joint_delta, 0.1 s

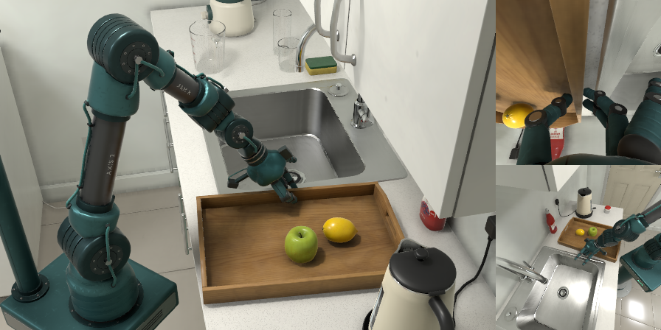R joints 19 13 134 17 4 -65, 447 -251 33, 36 -43 -83, 77 64 0, 16, tips 0 -19 145, 35 103 129, 12 15 147, -12 15 147, -35 102 129. Camera -625 -867 1078, 65 45 -61, 56 -83 -2

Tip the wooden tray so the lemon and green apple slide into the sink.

R500501500500498500491t500505500i500500500m500495500r500494500l500500500
